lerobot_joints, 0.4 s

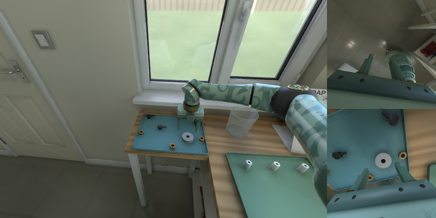R joints 92 51 -95 84 -122 94 38, 546 -334 82, 0 0 -100, -53 -85 0, 74. L joints 83 81 -62 118 138 -127 81, 401 403 227, 0 1 -100, -1 -100 -1, 46. Torso joints 284. Base. Head -24 37. Camera 167 -35 553, 73 -33 -60, -41 -91 0
{"right_j1.pos": 91.9, "right_j2.pos": 51.1, "right_j3.pos": -95.2, "right_j4.pos": 84.3, "right_j5.pos": -122.0, "right_j6.pos": 93.9, "right_j7.pos": 37.8, "right_grip.pos": 67, "left_j1.pos": 82.9, "left_j2.pos": 80.8, "left_j3.pos": -61.6, "left_j4.pos": 117.5, "left_j5.pos": 138.0, "left_j6.pos": -127.2, "left_j7.pos": 81.3, "left_grip.pos": 42, "t1.pos": 284.1, "forward.pos": 0.0, "left.pos": 0.0, "turn_left.pos": 0.0, "pan.pos": -24.1, "tilt.pos": 37.1}

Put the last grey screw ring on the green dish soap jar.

{"right_j1.pos": 91.0, "right_j2.pos": 51.2, "right_j3.pos": -95.2, "right_j4.pos": 84.1, "right_j5.pos": -122.1, "right_j6.pos": 93.0, "right_j7.pos": 38.1, "right_grip.pos": 67, "left_j1.pos": 83.0, "left_j2.pos": 80.8, "left_j3.pos": -61.6, "left_j4.pos": 117.5, "left_j5.pos": 138.1, "left_j6.pos": -127.3, "left_j7.pos": 81.3, "left_grip.pos": 42, "t1.pos": 284.1, "forward.pos": 0.0, "left.pos": 0.0, "turn_left.pos": 0.0, "pan.pos": -24.0, "tilt.pos": 37.1}
